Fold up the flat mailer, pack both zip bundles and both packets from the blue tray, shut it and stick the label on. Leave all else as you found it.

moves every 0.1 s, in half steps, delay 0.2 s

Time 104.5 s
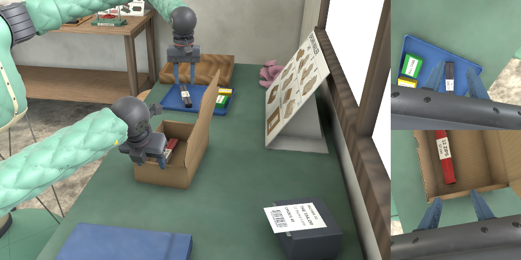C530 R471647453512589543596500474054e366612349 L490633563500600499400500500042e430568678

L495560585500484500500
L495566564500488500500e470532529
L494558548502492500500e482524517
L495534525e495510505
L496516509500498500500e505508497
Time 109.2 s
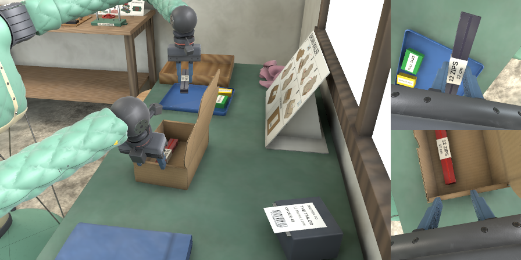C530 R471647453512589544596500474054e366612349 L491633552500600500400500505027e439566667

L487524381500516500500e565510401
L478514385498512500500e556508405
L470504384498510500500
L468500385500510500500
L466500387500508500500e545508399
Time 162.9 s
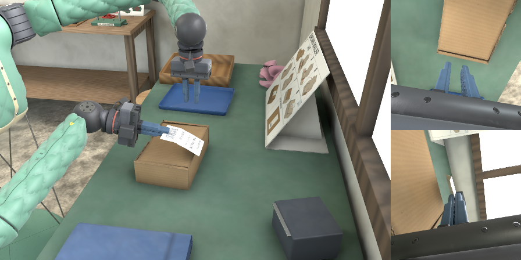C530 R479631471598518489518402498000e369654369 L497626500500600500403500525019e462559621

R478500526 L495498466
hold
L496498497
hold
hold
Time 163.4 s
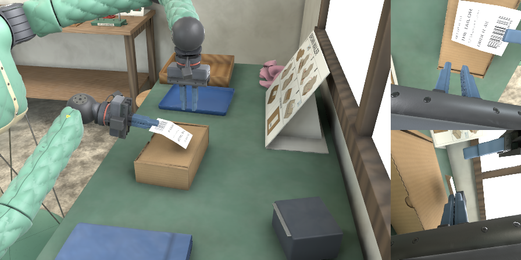C530 R474631478598517486517401497000e373658375 L496625492500600500403500525019e464559613

hold
R496498497
R496498497
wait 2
R496516497 L492506478e509516475
R494534499500502500500 L486516456e513518454
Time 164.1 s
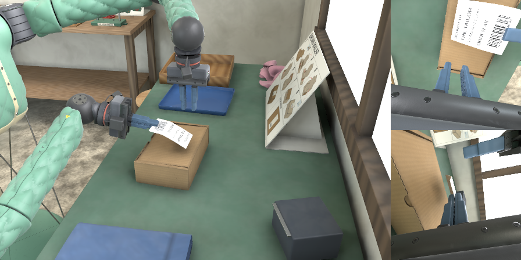C530 R474631478598517486517401497000e372658374 L496625492500600500403500525019e464559613

R493544496 L478528428e518524430
R494542499 L475536420500500500500e519534424
R498536498 L477550430e518542432
R500530500 L485564454e515546448
R500520502 L492564478
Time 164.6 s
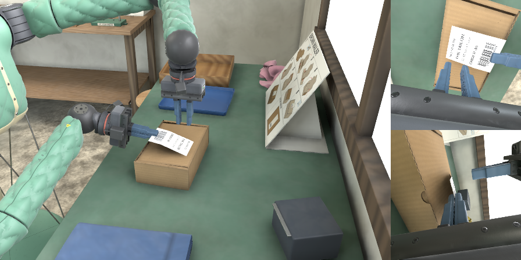C530 R473640477597517485517401497000e368662375 L491633476500600500403500526019e467562599

R500506502 L495556493
L496544499
L498532500
L496518497
L496514497
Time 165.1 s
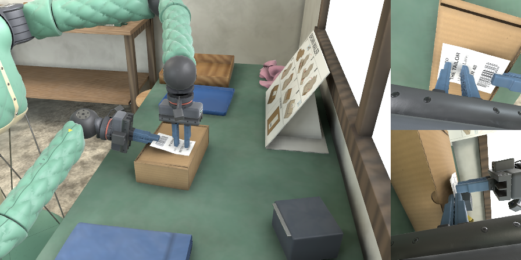C530 R474643478597518485517402497000e367663375 L490646474500600500403500525020e468568596

hold
hold
R496494499
R496490499498500498510
R496490499498500498509
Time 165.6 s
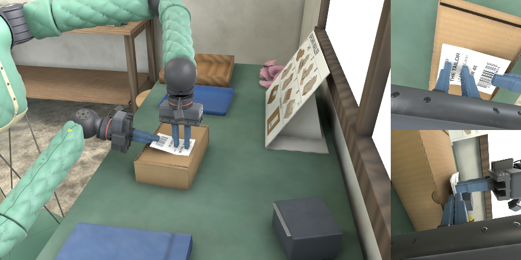C530 R474643478597518486518402497000e367663375 L490646474499600500403499525020e468568596

hold
hold
R496500499
R480498500
R462494498501500504511
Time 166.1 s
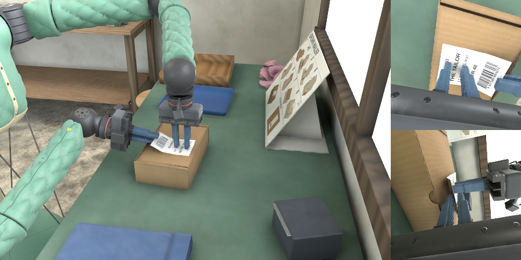C530 R473642478597517486517401497008e368663375 L490646474500600500403500525019e468568596

R449486480502500521500
R447478457505500538522e500458467 L496508497
R447470440506500550500e504440458 L490492500
R449470437509500555507e506438460 L479474502
R458472447507500546500 L453468509
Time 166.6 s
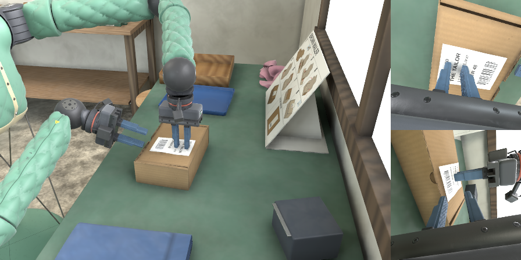C530 R462638471591539487538408494033e365656368 L490646474500600500403500525019e468568596

R467478461505500536500 L431476517e498498522
R479488482502500521500 L431500517e499506516
R491494492 L453518511
L475534505
L492534500
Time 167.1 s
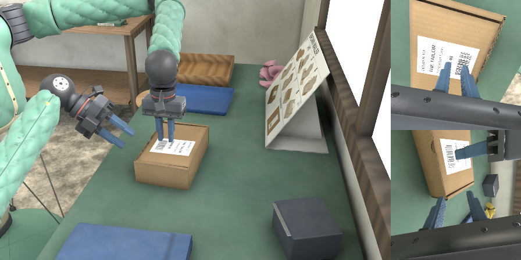C530 R455634463578562489561421491040e365647362 L477644477501600500403501526019e467565600

L496520497
hold
hold
hold
R495486483500500500508 L496488499502500502504
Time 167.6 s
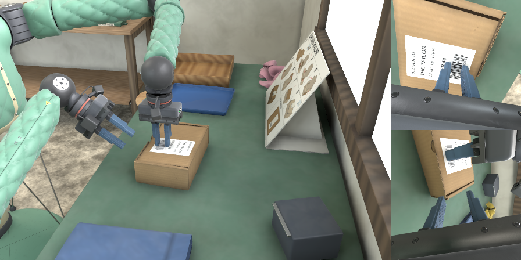C530 R456634463578562489561421491040e365647362 L476647477501600500403501525019e467567600

R489470465500500500522 L498462502500500502515
R482454447 L501430515e495478517
R479446443500500498511 L505414536500500500510
R482452447 L511426566
R488464459 L520450592500500500511
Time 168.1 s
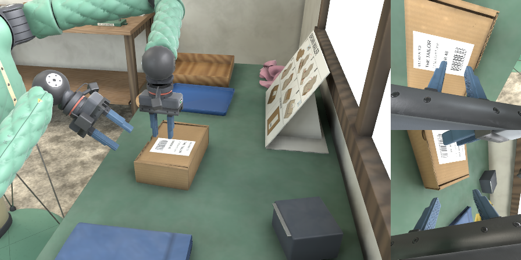C530 R452625452578561489561421491070e359641355 L477633482500600500403500525044e466561605

R496482479 L526470603e478504591
L526472603502500500510e474500587
L525468601502500500500e473504584
L520468594502500500505e474512580
L516474575e477510565
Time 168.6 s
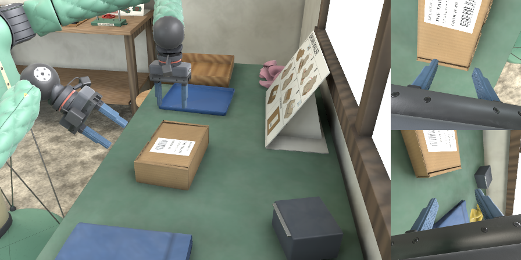C530 R452622448578561489561421491070e355637351 L484626506500600500403500526065e459558629

L510482553
L505490527
L500496508
hold
hold
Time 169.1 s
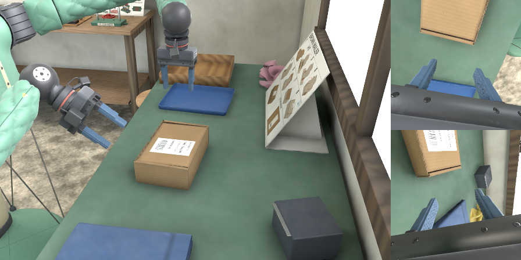C530 R452621448578561488561421491070e354637351 L487622518500600500403500526070e454558640

hold
hold
hold
hold
hold
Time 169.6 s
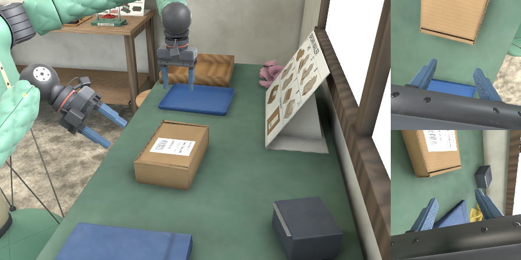C530 R452621448578561488561421491070e354637351 L487622518500600500403500525070e454558640

hold
hold
hold
hold
hold
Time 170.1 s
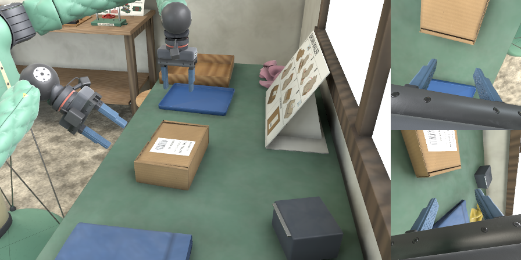C530 R452622448578561488561421491070e354637351 L487622518500600500403500525070e454558640

done
